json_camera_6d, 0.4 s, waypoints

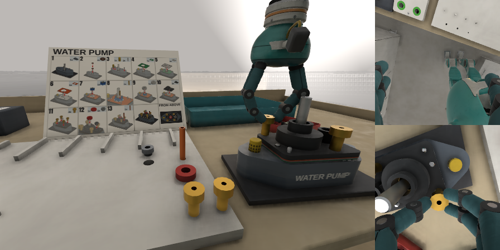R 157 -21 307, 0 95 31, -99 -5 16, 15, tips 0 -16 145, 12 16 146, -12 16 146. L -355 -193 -83, 0 95 31, 88 -15 46, 126, tips 0 75 145, 12 -74 147, -12 -74 147. Base. Head -29 18. Camera 189, 0 -95 -31
{"right": {"position": [0.157, -0.021, 0.307], "rotation": [-0.169, 0.306, -0.937, -0.986, -0.048, 0.162], "gripper": 0.015, "thumb": [0.000, -0.016, 0.145], "index": [0.012, 0.016, 0.146], "middle": [-0.012, 0.016, 0.146]}, "left": {"position": [-0.355, -0.193, -0.083], "rotation": [-0.480, -0.275, 0.833, 0.877, -0.151, 0.456], "gripper": 0.126, "thumb": [0.000, 0.075, 0.145], "index": [0.012, -0.074, 0.147], "middle": [-0.012, -0.074, 0.147]}, "base": [0.000, 0.000, 0.000], "head": [-0.499, 0.319]}

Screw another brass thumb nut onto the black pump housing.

{"right": {"position": [0.157, -0.021, 0.307], "rotation": [0.128, 0.309, -0.942, -0.992, 0.044, -0.120], "gripper": 0.020, "thumb": [0.000, -0.019, 0.145], "index": [0.012, 0.018, 0.146], "middle": [-0.012, 0.019, 0.146]}, "left": {"position": [-0.355, -0.193, -0.083], "rotation": [-0.480, -0.275, 0.833, 0.877, -0.152, 0.456], "gripper": 0.126, "thumb": [0.000, 0.075, 0.145], "index": [0.012, -0.074, 0.147], "middle": [-0.012, -0.074, 0.147]}, "base": [0.000, 0.000, 0.000], "head": [-0.496, 0.317]}
